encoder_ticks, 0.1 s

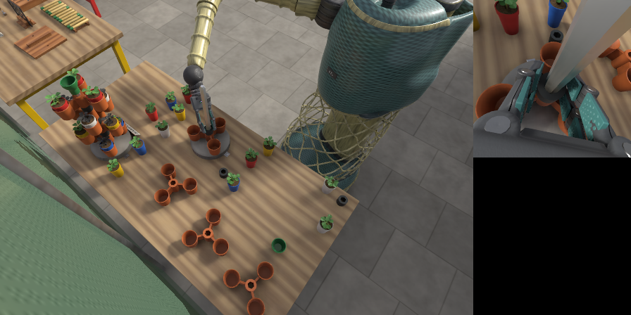R joints 97 53 65 106 128 35 -56, 733 -114 122, 9 72 -69, 99 -12 0, 36. Torso joints 578. Base. Camera 958 610 1129, -23 -45 -86, -89 46 0
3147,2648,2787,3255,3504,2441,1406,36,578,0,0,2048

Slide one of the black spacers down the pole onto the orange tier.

3147,2648,2788,3254,3506,2444,1406,54,578,0,0,2048
